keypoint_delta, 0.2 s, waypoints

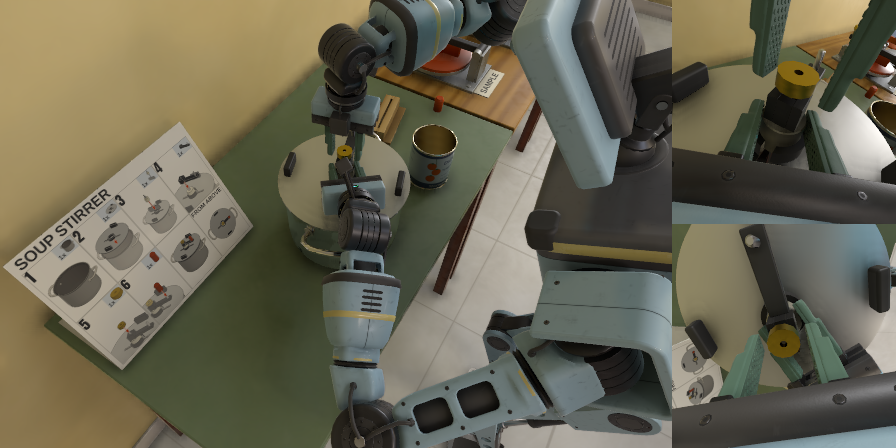R 17 659 661, 0 100 -1, 96 0 -29, 42. L 18 708 659, -14 30 94, 99 0 14, 39. Base. Camera 906, 0 80 59, 100 0 0

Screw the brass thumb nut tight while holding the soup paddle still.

R500500501508500447492501552 L501500500490499499508499501 B499500500
